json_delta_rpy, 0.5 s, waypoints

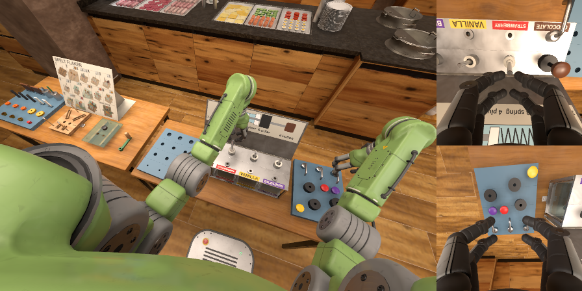R 494 -380 236, 0 0 -100, 4 100 0, 46, tips 18 -31 147, 18 31 146, -18 31 146, -18 -31 146. L 538 74 247, 0 0 -100, 4 100 0, 14, tips 18 15 146, 18 -15 146, -18 -11 146, -18 8 146. Base. Camera 101 19 835, 52 16 -84, 28 -96 0

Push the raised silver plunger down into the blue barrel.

{"right": {"position": {"x": -0.1, "y": -0.2, "z": -0.1}, "thumb": {"thumb_x": 0.0, "thumb_y": 0.2, "thumb_z": 0.0}, "index": {"index_x": 0.0, "index_y": 0.7, "index_z": 0.1}, "middle": {"middle_x": 0.0, "middle_y": 0.7, "middle_z": 0.1}, "ring": {"ring_x": 0.0, "ring_y": -0.7, "ring_z": 0.1}}, "left": {"position": {"x": 0.1, "y": 0.0, "z": 5.5}, "grip": 0.12, "thumb": {"thumb_x": 0.0, "thumb_y": 0.8, "thumb_z": 0.6}, "index": {"index_x": 0.0, "index_y": -0.9, "index_z": 0.2}, "middle": {"middle_x": 0.0, "middle_y": -4.6, "middle_z": 0.9}, "ring": {"ring_x": 0.0, "ring_y": 7.6, "ring_z": 0.0}}, "base": {"forward": 0.1, "left": 0.0, "turn_left": 0.0}}
